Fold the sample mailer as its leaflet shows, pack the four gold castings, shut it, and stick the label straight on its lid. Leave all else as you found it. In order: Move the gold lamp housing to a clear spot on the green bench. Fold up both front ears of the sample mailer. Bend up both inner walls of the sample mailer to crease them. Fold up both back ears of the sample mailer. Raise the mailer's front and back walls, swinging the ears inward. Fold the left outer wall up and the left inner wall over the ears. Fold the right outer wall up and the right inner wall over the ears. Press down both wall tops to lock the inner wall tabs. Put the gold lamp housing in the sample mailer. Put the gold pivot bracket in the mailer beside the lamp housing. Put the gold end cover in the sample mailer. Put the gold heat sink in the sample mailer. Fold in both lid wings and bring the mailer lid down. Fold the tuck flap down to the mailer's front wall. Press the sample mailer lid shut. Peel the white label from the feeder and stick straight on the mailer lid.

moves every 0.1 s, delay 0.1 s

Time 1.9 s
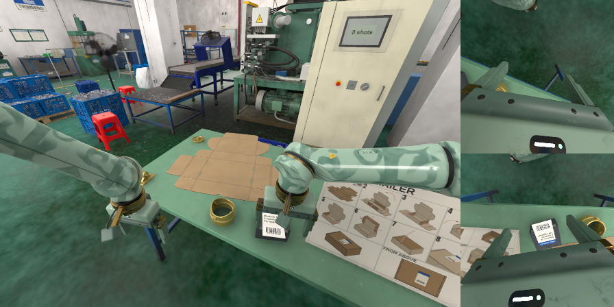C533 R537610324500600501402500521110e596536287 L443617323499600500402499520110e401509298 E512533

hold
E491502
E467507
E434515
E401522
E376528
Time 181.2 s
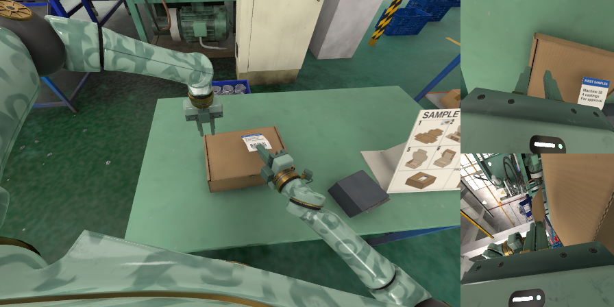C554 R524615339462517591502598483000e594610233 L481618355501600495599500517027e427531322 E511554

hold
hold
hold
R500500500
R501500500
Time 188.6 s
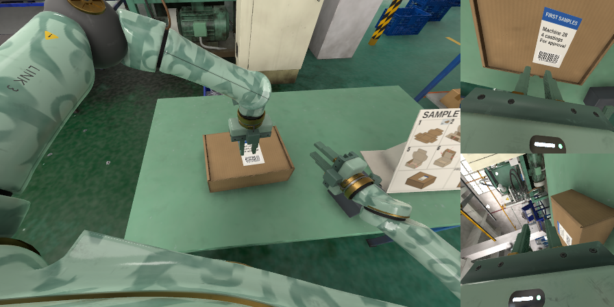C555 R567608332464517592503598483030e620590219 L513617335502600495598499518027e451527322 E511554

Re499500499 L446489495e451486495
L445487496e448486491
L444490495
L446488496e444501485
L458491496
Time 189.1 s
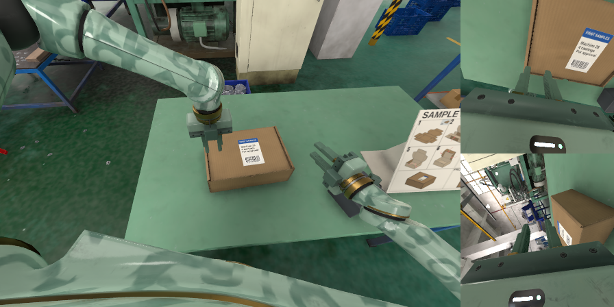C554 R567608332464517592503598483030e621591219 L486610333501600495599499517027e424520319 E511554

L478496498
hold
hold
R500500500
hold
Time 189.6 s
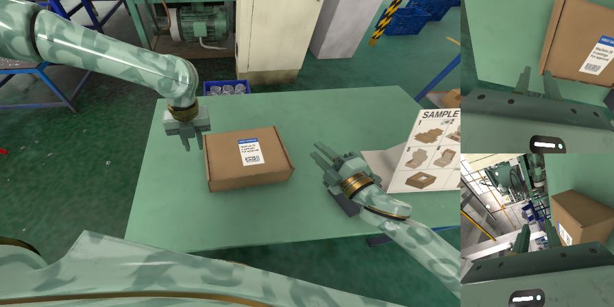C554 R566608332464517592503598483030e620590219 L475608332501600495599500517027e412521315 E511554

hold
hold
hold
hold
hold
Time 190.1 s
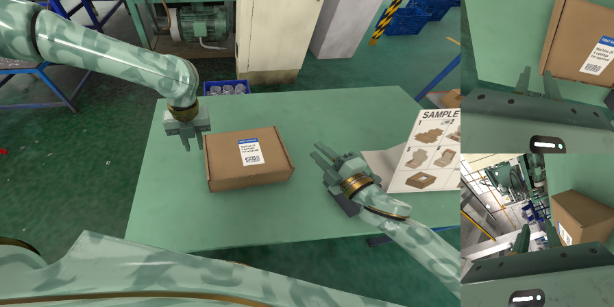C554 R567608332464517592503598483030e621591219 L475608332501600495599500517027e413521315 E511554

hold
hold
hold
hold
hold
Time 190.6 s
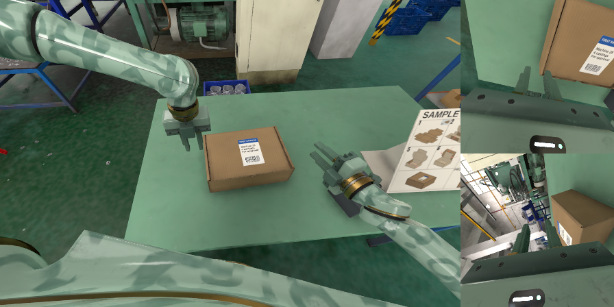C554 R567608332464517592503598483030e621591219 L475608332501600495599500517027e413521315 E511554

hold
hold
hold
hold
hold
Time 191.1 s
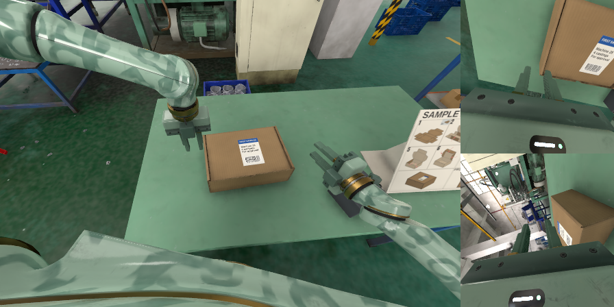C554 R567608332464517592503598483030e621591219 L475608332501600495599500517027e413521315 E511554

done
